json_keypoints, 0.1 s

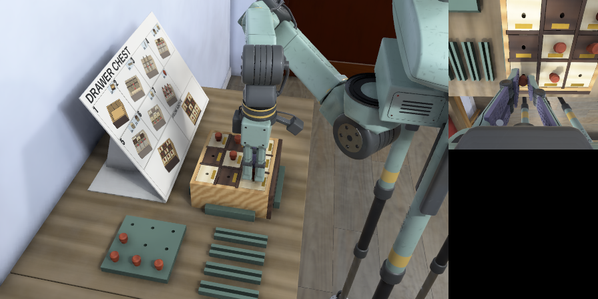R 454 154 110, 1 0 -100, 0 -100 0, 14. Base. Camera 383 802 720, 16 -74 -65, -98 -21 0
{"arm": {"points": [453.6, 153.9, 230.1, 454.2, 171.3, 110.2, 454.4, 136.9, 110.1]}, "base": [0.0, 0.0, 0.000]}

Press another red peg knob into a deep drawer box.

{"arm": {"points": [453.9, 153.9, 230.0, 454.2, 167.9, 110.0, 454.4, 140.4, 110.0]}, "base": [0.0, -0.1, 0.000]}
